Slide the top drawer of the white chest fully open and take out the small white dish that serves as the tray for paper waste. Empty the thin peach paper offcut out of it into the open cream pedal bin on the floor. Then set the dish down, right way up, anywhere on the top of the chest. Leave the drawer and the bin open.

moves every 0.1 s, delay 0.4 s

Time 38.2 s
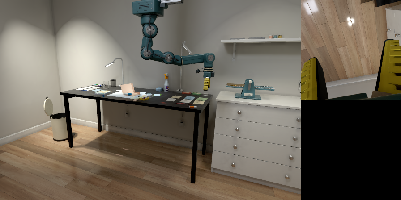C514 R606565604500600500541500591092e531507613

hold
B503500503
B509500510
B519499520
B529499531
B539498541
B547496549
B554494556
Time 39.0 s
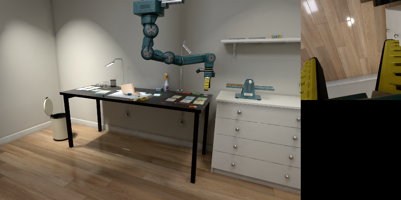C514 R609565605500600500538500593092e534507612

B559491562
B563488567
B566484570
B567480571
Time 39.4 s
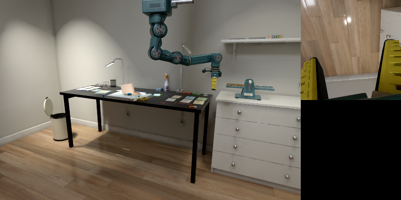C514 R623565611500600500527500596092e546507609

B565476571
B561474569
B557473565
B551472560
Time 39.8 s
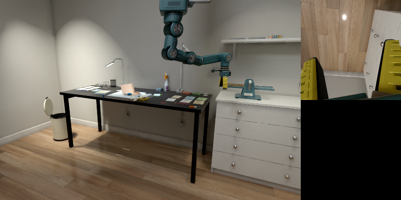C514 R647565622500600500504500600092e575507603

B543473554
B536476547
B528479538
B520484529
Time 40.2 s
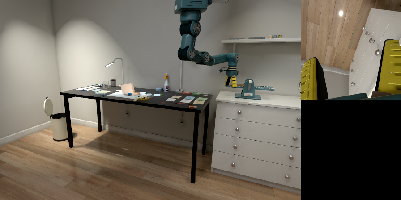C514 R663565629500600500485500599092e596507596

B513490518
B505495508
hold
hold
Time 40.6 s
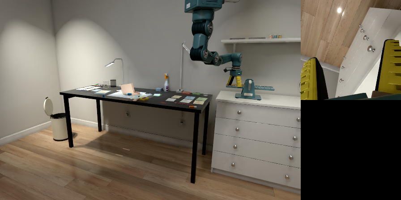C514 R670565633500600500473500596092e607507593

hold
hold
hold
R503499502501497497473
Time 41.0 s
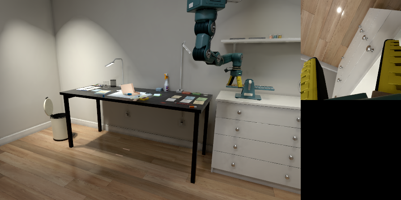C514 R671565634500600500472500596092e609507592

R506498503502493495500
R509497504503489493500
R512496505504487490500
R513495506504486489500
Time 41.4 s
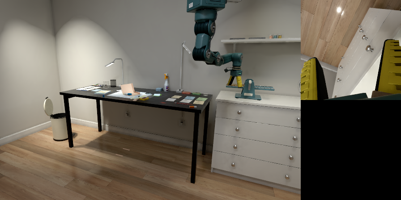C514 R671565634502600501470500595092e608507592

R513495507505486490500
R514495507506486490500
R513495506507486490500
R513495507508485491500
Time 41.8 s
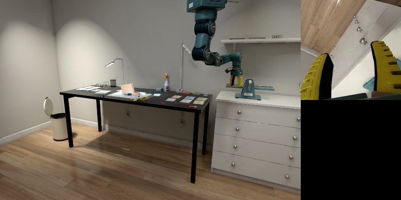C514 R676563636514599507453500588065e606509590

R513495507508485491500
R513496507508486491500
R512496507508486492500
R512495507509486493500
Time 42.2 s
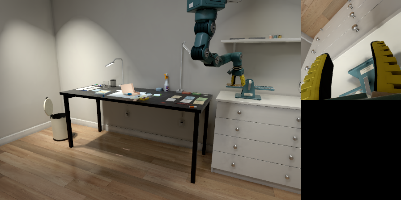C514 R682561639524595521435500576065e605510587

R512494507509486493500
R511495506509486494500
R511495506509487494500
R509497505507490496500
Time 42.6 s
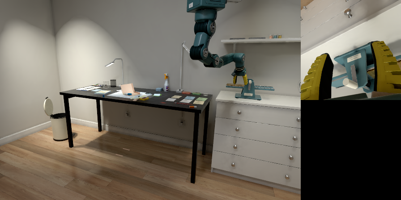C514 R686559642529589535422500563065e604511585

R506498504505494498500
R503498502503497499500
hold
hold
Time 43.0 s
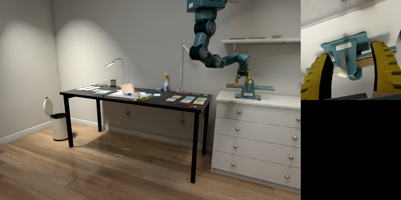C514 R691557645527580553411500545065e607512583

hold
R500501500
R500505500e499503500
R500510500e499509500
R500515500e499515500
R500519500e499518500
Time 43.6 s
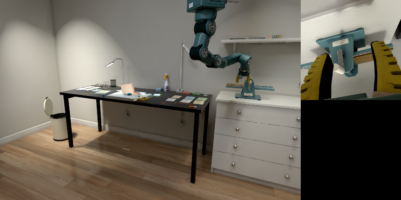C514 R692557645526579556410500543065e607512583

R500523500e499519500
R500522500e499519500
R500519500e499518500
R500516500e499517500
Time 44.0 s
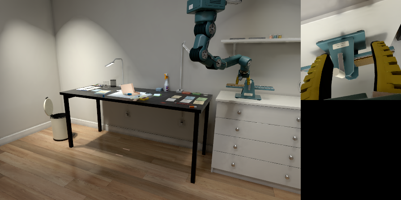C514 R692562645526579556410500543065e607518583

R500516500e499517500
R500517500e500517500
R500518500e500517500
R500517500e499517500
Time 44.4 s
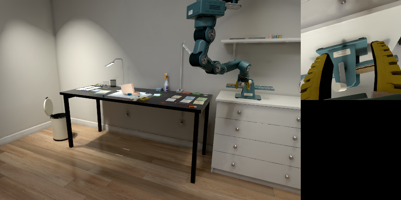C514 R692571645526579556410500543065e607526583

R500517500e499517500
R500516500e499517500
R500517500e499517500
R500516500e499517500
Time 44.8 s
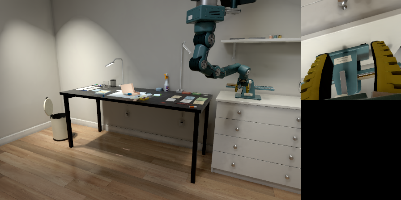C514 R692579645526579556410500543065e607533583

R500517500e500517500
R500516500e500516500
R500516500e500515500
R500514500e499515500
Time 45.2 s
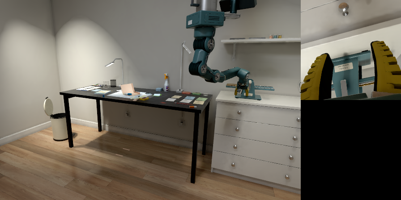C514 R692586645526579556410500543065e607540583

R500514500e499515500
R500514500e500515500
R500516500e500515500
R500515500e500515500
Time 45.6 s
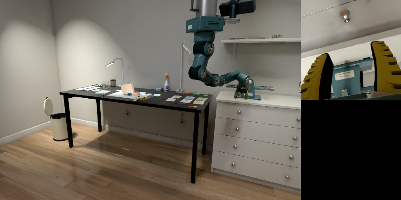C514 R692593645526579556410500543065e607547583

R500515500e500515500
R500515500e500515500
R500515500e499515500
R500514500e499515500
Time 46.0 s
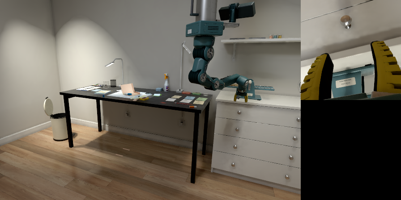C514 R692599645526579556410500543065e607553583

R500514500e500515500
R500515500e500515500
R500515500e500515500
R500515500e500515500
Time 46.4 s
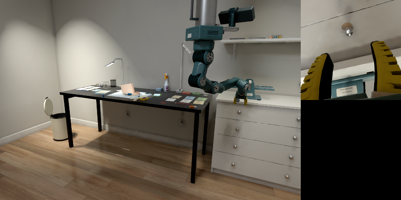C514 R692605645526579556410500543065e607560583

R500512500e500514500
R500508500e500513500
hold
R500501500
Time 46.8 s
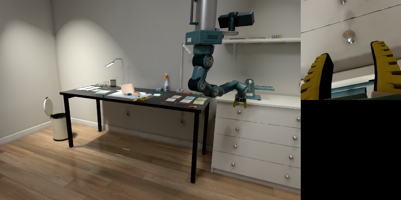C514 R692612645526579556410500543065e607566583

hold
hold
hold
R504507506
